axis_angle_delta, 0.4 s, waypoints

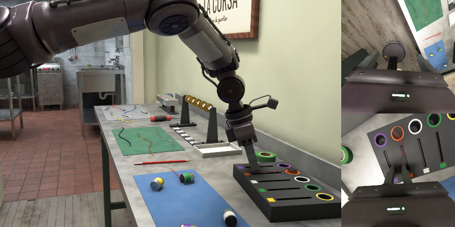R 466 -632 51, 7 -30 -95, -97 -23 0, 21. L 509 -54 396, 0 0 -100, 0 -100 0, 110. Camera -383 -708 353, 92 33 -20, 34 -94 0

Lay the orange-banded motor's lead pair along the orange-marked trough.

right position: 0.0 0.0 -0.1; rotation: 0.28 -0.03 0.96 0.1; gripper: 0.0
left position: 0.0 0.0 0.0; rotation: -0.78 -0.60 0.17 0.1
